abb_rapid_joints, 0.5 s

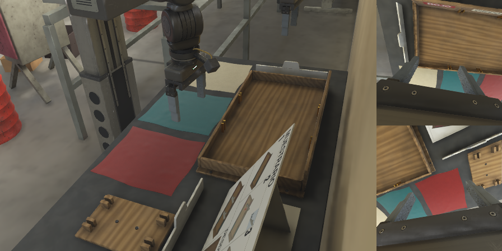R joints 106 42 -118 101 -71 8 147, 524 -338 259, 0 0 -100, 0 -100 0, 110. L joints 105 17 -117 80 -71 18 155, 599 181 284, 0 0 -100, 3 -100 0, 84. Torso joints 882. Base. Camera 950 -957 734, -47 66 -58, 85 53 -7
T_ROB_R: MoveAbsJ [106.0,42.1,-118.3,101.0,-70.7,8.4,147.4], vmax, fine, tool0;
T_ROB_R: g_MoveTo 110.0;
T_ROB_L: MoveAbsJ [105.1,16.6,-116.5,80.2,-70.6,17.9,155.0], vmax, fine, tool0;
T_ROB_L: g_MoveTo 84.2;
Set_torso [881.6];
Set_base [0.0,0.0,0.0];

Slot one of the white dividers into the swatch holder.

T_ROB_R: MoveAbsJ [106.4,42.1,-118.2,101.2,-71.1,8.7,147.5], vmax, fine, tool0;
T_ROB_L: MoveAbsJ [98.6,27.0,-121.5,84.0,-63.5,10.5,153.2], vmax, fine, tool0;
T_ROB_L: g_MoveTo 63.1;
Set_torso [878.4];
